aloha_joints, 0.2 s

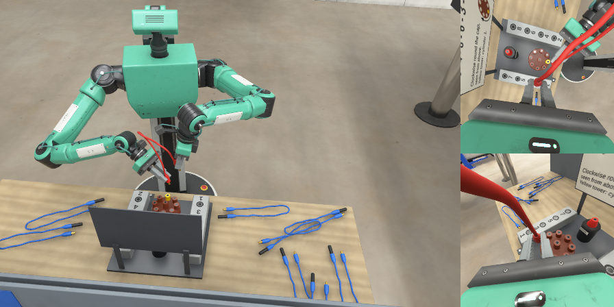R joints 53 38 -56 124 48 -56 23, 567 -17 205, 52 69 -50, 80 -61 0, 15. L joints 100 20 -78 75 106 -97 -42, 649 35 347, -6 -24 -97, -98 19 2, 15. Torso joints 657. Base. Camera 1588 13 1219, -73 16 -66, 18 98 4
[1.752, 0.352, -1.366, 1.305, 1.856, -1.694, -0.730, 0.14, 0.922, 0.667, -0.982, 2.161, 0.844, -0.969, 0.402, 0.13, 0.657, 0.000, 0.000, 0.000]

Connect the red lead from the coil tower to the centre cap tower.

[1.675, 0.346, -1.368, 1.293, 1.805, -1.534, -0.559, 0.00, 0.927, 0.582, -0.997, 2.150, 0.652, -1.195, 0.620, 0.00, 0.658, 0.000, 0.000, 0.000]
